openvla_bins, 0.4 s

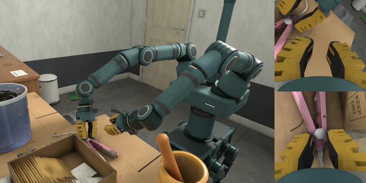R -204 183 779, 10 98 -16, -69 -5 -72, 17. L -103 134 768, -74 23 63, 38 -64 67, 24. Camera 520, 6 -91 -40

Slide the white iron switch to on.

131 123 127 135 120 131 26 127 132 127 128 128 128 63
